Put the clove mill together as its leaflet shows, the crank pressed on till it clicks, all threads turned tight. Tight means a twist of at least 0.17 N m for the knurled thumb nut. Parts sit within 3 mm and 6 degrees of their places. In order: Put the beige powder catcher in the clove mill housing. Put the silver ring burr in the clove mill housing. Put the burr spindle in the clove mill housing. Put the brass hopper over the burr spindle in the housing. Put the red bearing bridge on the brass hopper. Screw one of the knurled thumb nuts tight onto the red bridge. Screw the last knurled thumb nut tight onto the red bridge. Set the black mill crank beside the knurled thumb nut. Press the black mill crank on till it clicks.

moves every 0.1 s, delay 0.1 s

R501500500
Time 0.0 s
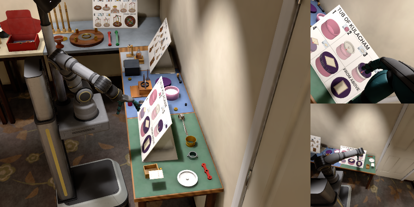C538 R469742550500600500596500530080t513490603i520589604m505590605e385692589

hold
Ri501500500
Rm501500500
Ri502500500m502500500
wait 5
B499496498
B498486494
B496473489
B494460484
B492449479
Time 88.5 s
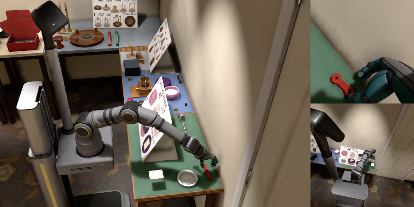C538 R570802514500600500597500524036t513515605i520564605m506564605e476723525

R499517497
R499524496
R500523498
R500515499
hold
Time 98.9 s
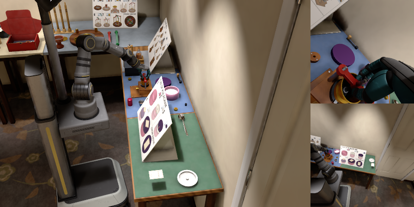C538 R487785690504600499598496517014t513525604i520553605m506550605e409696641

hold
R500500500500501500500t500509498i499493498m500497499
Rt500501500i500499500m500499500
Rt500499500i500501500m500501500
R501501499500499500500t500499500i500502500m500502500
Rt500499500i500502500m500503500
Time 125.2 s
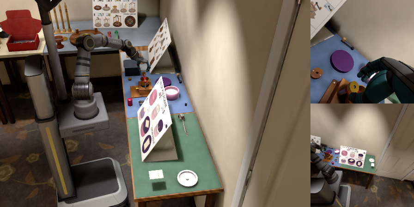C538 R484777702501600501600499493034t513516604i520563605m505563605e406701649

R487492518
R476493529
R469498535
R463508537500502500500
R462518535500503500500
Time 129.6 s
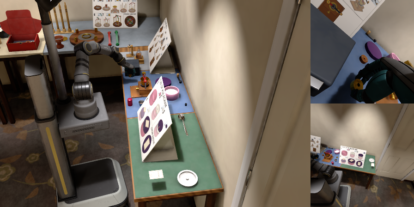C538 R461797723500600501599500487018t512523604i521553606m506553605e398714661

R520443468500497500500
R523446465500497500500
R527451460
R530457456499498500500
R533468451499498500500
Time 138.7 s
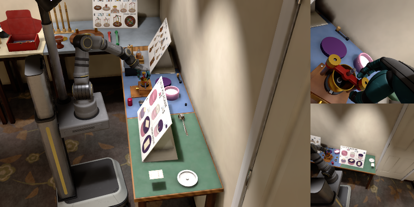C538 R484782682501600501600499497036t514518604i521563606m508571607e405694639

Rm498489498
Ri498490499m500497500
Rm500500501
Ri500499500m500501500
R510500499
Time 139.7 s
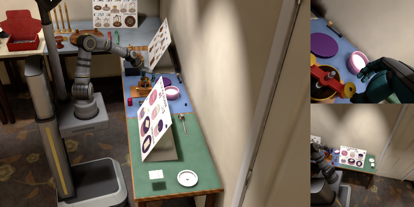C538 R493782680499600499600500496035t498512603i520560605m505560605e410697641

R463499513t516507501
R472500473t510508500
R496499455t502502500
R524501461
R534501489m499491498
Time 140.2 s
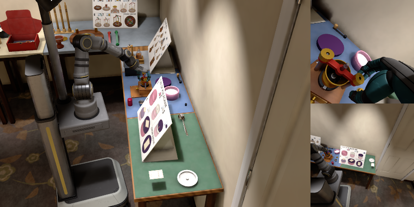C538 R485782677500600500600500496034t514519604i521567606m506564606e405693636

R529500527m500498500
R505501543t499500500i500499500
R476500535
R464499512t516507501
R472499472t510508500
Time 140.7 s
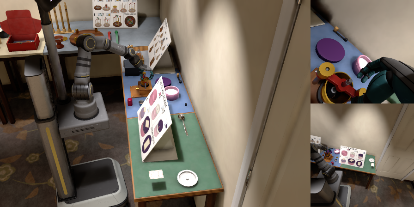C538 R488782686500600500600500496033t509514604i520560605m505560605e409697642

R496499456t502502500
R523501461
R534501489m499492498
R530500527m500498499
R506501543
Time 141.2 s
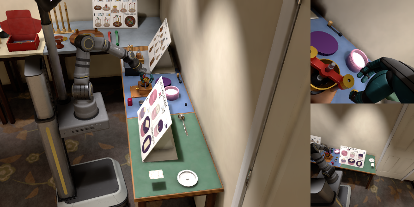C538 R493782677500600499600500496032t510516604i520561605m505560605e410695639

R476500536m500501500
R463498513t516507501
R472499473t511508500e480485475
R496499455t502502500
R523502461m498492499
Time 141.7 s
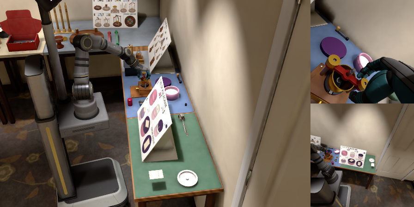C538 R484782679501600501600499497037t514518604i522568606m506568606e405693636

R534501489m499491498
R530500527m500498500
R506500543
R476500535
R463499512t516507501
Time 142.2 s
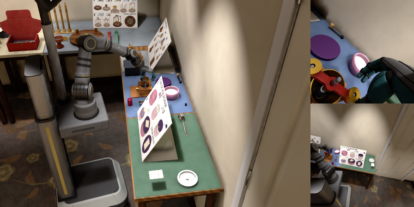C538 R492782683500600499600500496039t499509603i520561605m505560605e410697642

R472499473t510508500
R496499456t502503500
R524501461t499500500
R535502487m498489497
R529500527m499497499
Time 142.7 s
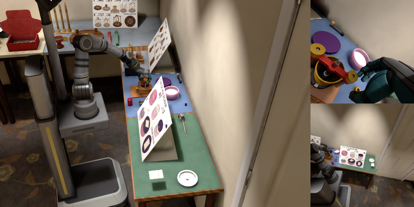C538 R490782675500600500600500496030t513518604i520561605m505560605e408694637

R505501543m500501500
R475500536m500501501
R462499513t516505502
R471498477t520507502
R496499456t505503500
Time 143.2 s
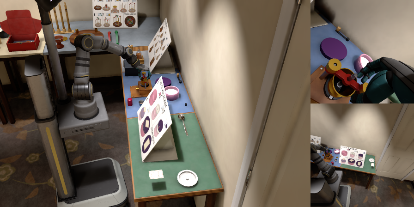C538 R484782684501600501600499497034t513518604i520560605m507568607e405695639

R524501460t500501500
R535502485t498499500m499488497
R529500527m500497499
R505501543m500501500
R476500535m500501500
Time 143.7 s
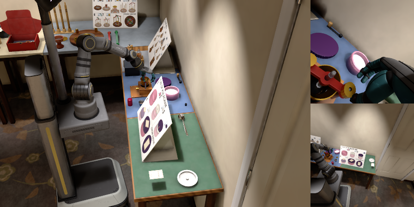C538 R493782680500600499600500496034t498513603i520561605m505560605e410697642

R463499512t516506502m500501500
R472499475t516508501
R493499456500497500500t504503500
R513501461499490501500t499500500m498492499
R520502480499484501500t498499500m498488498
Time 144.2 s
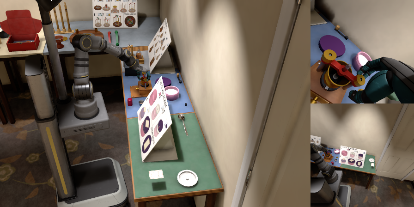C538 R485782676500600500600500501033t514519605i521565606m506563606e406692634

R514501510500478500500i498494499m500497499
R504501521500478500500i500499500
R499500516500480500500m500501500
R499500507500483500500
R500500501500484500500
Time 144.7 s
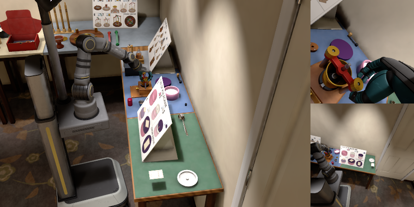C538 R488783680500600499595500532030t513518605i520561605m505560605e412692631

R501499499501487500500
R501499499501492500500
hold
hold
hold
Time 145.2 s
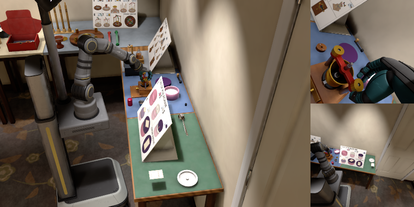C538 R488783680500600500590500543030t513518605i520561605m505560605e414691628

hold
R499500499500501500500t500505500i500495500m500496501
R498499499
Rt500505500i500495500m500495500
R499499499500499500500t500505500i500495500m500494500
Ri500499500m500499500
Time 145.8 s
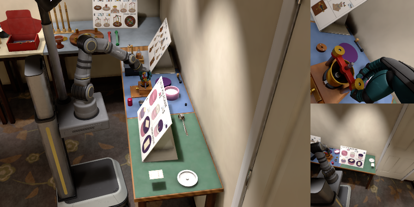C538 R488783680500600500590500543021t513523605i521556606m505556606e413691628

R500500499t500505499i499496499m500497499
Rt501516495i498490497m500491496
R500500499500501501500t503526489i498485495m499486493
R500500499500508501500t503528487i498484494m499485493
R500500500500515501500t504528487i497482494m499484493
R500500501500521500500t504525490i497484495m500486495
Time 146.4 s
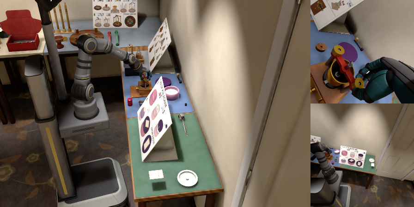C538 R487783680499600500592500539016t512526604i521555605m504554605e413691628

R501499501500522500500t504520492i497486495m501489496
R501499501500523499500t506524490i497485495m501488495
R501499500500523499500t508527488i496484494m500486493
R500500500500523500500t508529487m500485493
R500500500500523500500
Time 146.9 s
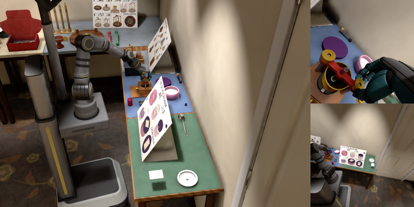C538 R487783681500600500600500502015t509526604i520553605m504555605e407694638

R501500499500523500500t509529487
R500500499499522500500t511529487
R500500499500518500500
R500500499500513500500
R500500499500509500500
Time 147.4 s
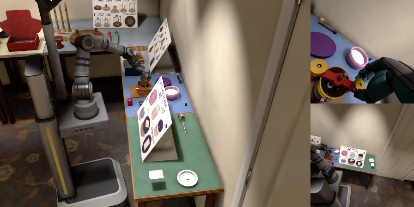C538 R488783681500600500596500473015t507526604i520553605m506555605e406698645

R500500499500508501500t514529487m498483492
R500500499500508501500
R500499499500499500500
Rt515529486
hold
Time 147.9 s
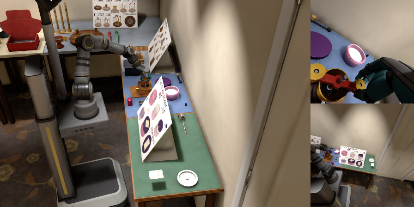C538 R488783681500600500595500469015t508526604i520553605m504555605e406699646

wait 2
Rt510521492i498489496m500488495
R501500499500502500500t503506499i499497499m500496499
Rt500499500i500501500m500501500
R500500499500500500500t500499500i500502500m500501500
Rt501499500i500502500m500502500
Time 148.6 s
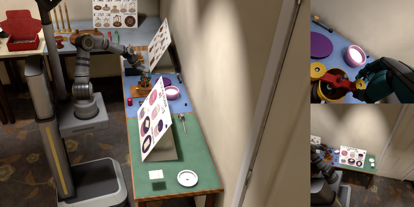C538 R488783681501600500595499469018t508524604i521554605m504556606e406699646

R500498499t501498500i500502500m500502500
R501489499t501493500i499506500m500506500
R502479500501501499500t502492500i499509500m501506500
R509472503503505498500t503495500i499506500m501503499
R518471506505510498500i500502500
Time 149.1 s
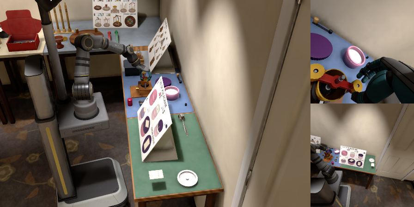C538 R488778681501600501595499469033t510517604i520563605m504563606e405697643

R527473510507513498500i500499500
R531475511508514497500
R529481509507512497500
R523486507505510497500t501500500
R514493504
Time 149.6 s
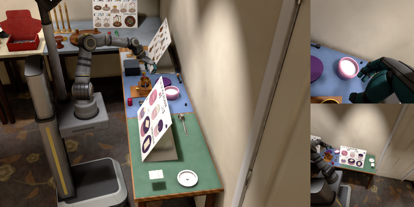C538 R498768685506599509588499453034t512516604i520563605m505563605e410700647

hold
hold
R501499499501500500500
hold
hold
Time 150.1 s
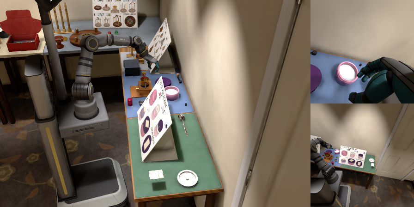C538 R502766687508599511586499449034t513516604i520563605m505563605e412702649

B500501499
B503508495
R500500499 B509520488
B515534480
B520545473
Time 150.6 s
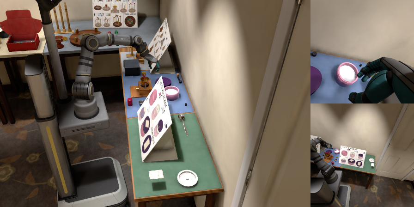C538 R504766689508599512585500447034t513516604i520563605m505563605e414701656

B523553469
B525555467
B524553468
B521547471
B516537477
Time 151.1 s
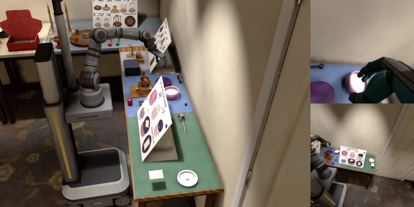C538 R517766705509599510578499438034t513516604i520563605m505563605e424701681

B510523486
hold
hold
hold
hold
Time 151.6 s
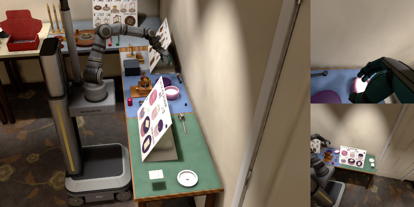C538 R522766709509599510576500435034t513516604i520563605m505563605e427701686

hold
hold
hold
R511507497502504498500
R524516496504508497500t500506500i500497500m500498500
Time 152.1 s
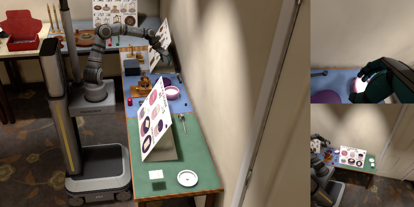C538 R522767709510599511576499435034t513516604i520563605m505563605e427702687

R537528497506513495500t500501500i500499500m501499500
R543536500507516493500t500507499i500496499m500497499
R544544505507518492500t500498500i500501500m500500501
R542548510507518491500
R537549516507518491500m500501501
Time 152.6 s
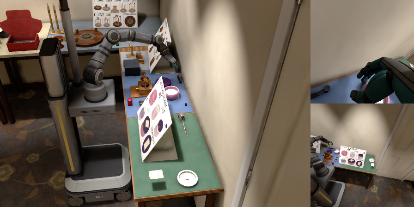C538 R540782710523596515558499418030t513519604i520561605m505561605e441719696

R531548519506517491500
R521542515505512493500
R511535509
R504521504
hold
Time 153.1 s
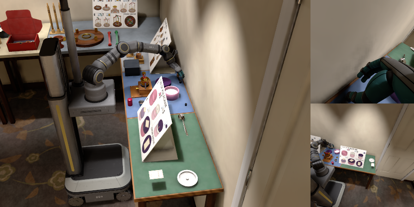C538 R549800716533593516544500410032t513517604i520562605m505562606e451738698

hold
hold
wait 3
R500498499
hold
hold
